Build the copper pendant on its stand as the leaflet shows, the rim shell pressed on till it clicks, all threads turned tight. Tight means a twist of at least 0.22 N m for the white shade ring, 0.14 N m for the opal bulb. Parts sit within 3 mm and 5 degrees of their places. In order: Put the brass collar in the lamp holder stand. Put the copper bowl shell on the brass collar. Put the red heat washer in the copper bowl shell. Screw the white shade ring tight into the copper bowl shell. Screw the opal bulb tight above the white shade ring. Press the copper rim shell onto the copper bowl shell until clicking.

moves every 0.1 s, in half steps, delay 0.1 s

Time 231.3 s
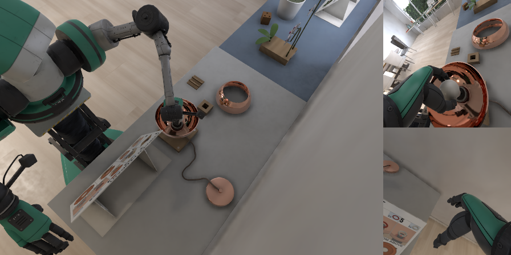C563 R421679265500600500578500437096t515488623i521606624m504606625r487607622l472604602e326670272 L501730379499600500486500401051t516486624i524420625m507421625r490458556l478458551e476654429

L500502500498620498500e489496580
L500502500498620498500
L500500500498620498500
L500500500498618498500e477544622
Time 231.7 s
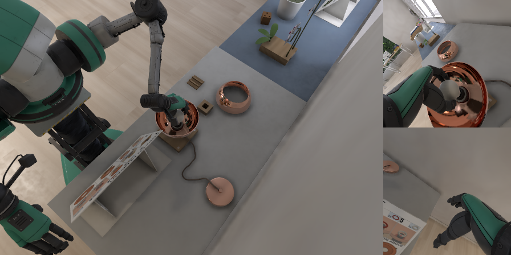C563 R421679265500600500578500437096t515488623i521606624m504606625r487607622l472604602e326670272 L501731379499600501418500443051t515486624i524420625m506421625r490458556l478458551e473653444

L500500500498602498500
L500500498498562498500t498482497r500499500
hold
Lt495482497
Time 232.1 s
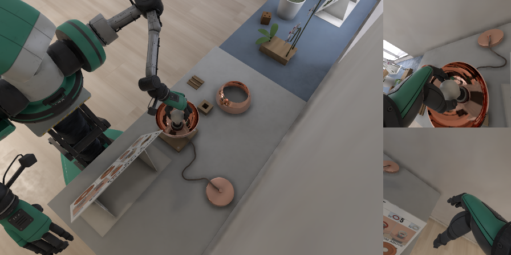C563 R421679265500600500578500437096t515488623i521606624m504606625r487607622l472604602e326670272 L501731380500600501400500505051t518486624i523420625m506421625r490458556l478458551e469661463

hold
Lt496485498i500508500m501506499
Lt499494500i500503500m500503500
Lt501500500i500499500m500499500
Lt501501500
